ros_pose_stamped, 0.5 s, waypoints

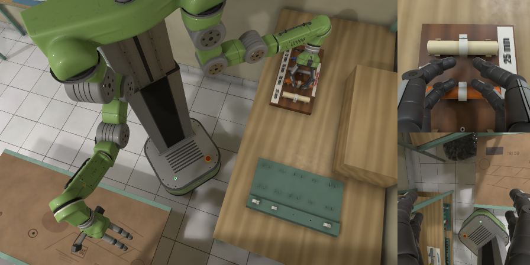R 420 -421 137, 30 -2 -95, -72 -66 -21, 126, tips 18 -74 147, 18 74 147, -18 74 147, -18 -74 147. L 264 574 59, 36 -45 -82, -78 -63 0, 22, tips 18 19 147, 18 -19 147, -18 -19 147, -18 19 147. Base. Camera 654 -120 1094, -38 16 -91, 52 85 -7
right_pose: {position: {x: 0.4198, y: -0.4207, z: 0.1372}, orientation: {x: -0.899, y: 0.411, z: -0.143, w: 0.051}}
right_gripper: {position: 0.1261}
right_thumb: {thumb_x: 0.0184, thumb_y: -0.0739, thumb_z: 0.1467}
right_index: {index_x: 0.0184, index_y: 0.0737, index_z: 0.1467}
right_middle: {middle_x: -0.0184, middle_y: 0.0737, middle_z: 0.1467}
right_ring: {ring_x: -0.0184, ring_y: -0.0737, ring_z: 0.1467}
left_pose: {position: {x: 0.2643, y: 0.5742, z: 0.0591}, orientation: {x: 0.860, y: -0.412, z: 0.273, w: 0.129}}
left_gripper: {position: 0.0216}
left_thumb: {thumb_x: 0.0184, thumb_y: 0.0190, thumb_z: 0.1470}
left_index: {index_x: 0.0184, index_y: -0.0186, index_z: 0.1468}
left_middle: {middle_x: -0.0184, middle_y: -0.0194, middle_z: 0.1469}
left_ring: {ring_x: -0.0184, ring_y: 0.0193, ring_z: 0.1471}
base: {forward: 0.0000, left: 0.0000, turn_left: 0.000}

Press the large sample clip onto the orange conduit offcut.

right_pose: {position: {x: 0.4199, y: -0.4207, z: 0.1372}, orientation: {x: -0.899, y: 0.411, z: -0.142, w: 0.052}}
right_thumb: {thumb_x: 0.0184, thumb_y: -0.0738, thumb_z: 0.1467}
right_index: {index_x: 0.0184, index_y: 0.0736, index_z: 0.1467}
right_middle: {middle_x: -0.0184, middle_y: 0.0736, middle_z: 0.1467}
right_ring: {ring_x: -0.0184, ring_y: -0.0736, ring_z: 0.1467}
left_pose: {position: {x: 0.2647, y: 0.5742, z: 0.0681}, orientation: {x: 0.870, y: -0.416, z: 0.240, w: 0.113}}
left_gripper: {position: 0.0224}
left_thumb: {thumb_x: 0.0184, thumb_y: 0.0194, thumb_z: 0.1472}
left_index: {index_x: 0.0184, index_y: -0.0192, index_z: 0.1468}
left_middle: {middle_x: -0.0184, middle_y: -0.0193, middle_z: 0.1470}
left_ring: {ring_x: -0.0184, ring_y: 0.0203, ring_z: 0.1470}
base: {forward: 0.0002, left: 0.0001, turn_left: 0.000}
